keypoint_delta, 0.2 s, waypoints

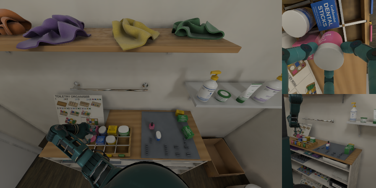R -370 695 291, 0 99 13, -69 10 -72, 44, tips 0 -30 152, 27 16 152, -26 15 152. Base. Head 8 44. Camera 845, 0 69 72, 100 0 0

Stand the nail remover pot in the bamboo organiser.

R489520501490502487509498509t500512496i486490494m512491495
